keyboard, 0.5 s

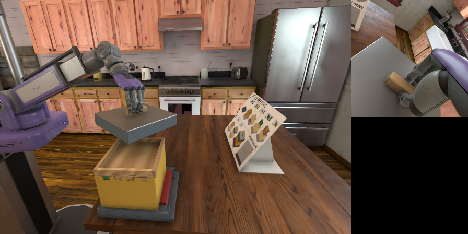R -144 203 601, 2 99 -11, 78 -8 -62, 13, tips 15 31 121, 21 60 122, 4 60 122, -12 60 119, -28 59 108. Base. Camera 494, -1 37 93, 100 3 0

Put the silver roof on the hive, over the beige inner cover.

> a1 f19 s69 i2 q21 l2 x13
